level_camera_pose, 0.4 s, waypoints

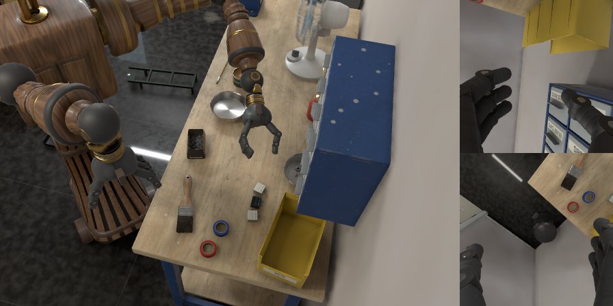R -231 818 491, 0 100 0, 86 0 50, 126, tips 0 -75 145, 23 74 147, 0 74 147, -23 74 147. L 114 1020 755, 13 35 -93, 99 3 15, 60, tips 0 40 145, 23 -38 146, 0 -38 146, -23 -38 146. Camera 1253, 1 81 59, 100 -1 0
R442705373500600500586500550126t500500500i500500500m500500500r500500500 L529755439513535407599503515060t500500500i500500500m500500500r500500500

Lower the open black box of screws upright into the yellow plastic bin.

R442704373500600500586500550126 L526760438534536413581535546060
